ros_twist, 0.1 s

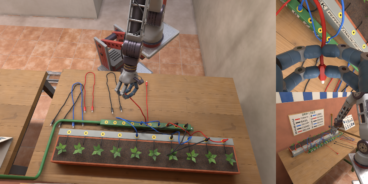R 503 -468 201, 22 -43 -87, -9 -90 42, 0, tips 18 -7 129, 18 7 130, -18 11 130, -18 -11 129. Base. Camera 810 -716 939, -33 36 -87, 72 69 1

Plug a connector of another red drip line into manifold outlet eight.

twist: {linear: {x: 0.036, y: -0.056, z: -0.036}, angular: {x: -0.35, y: -0.74, z: -0.34}}
gripper: {position: 0.000}
thumb: {thumb_x: 0.000, thumb_y: 0.000, thumb_z: 0.000}
index: {index_x: 0.000, index_y: 0.000, index_z: 0.000}
middle: {middle_x: 0.000, middle_y: 0.000, middle_z: 0.000}
ring: {ring_x: 0.000, ring_y: 0.000, ring_z: 0.000}
cmd_vel: {linear: {x: 0.000, y: 0.000}, angular: {z: 0.00}}
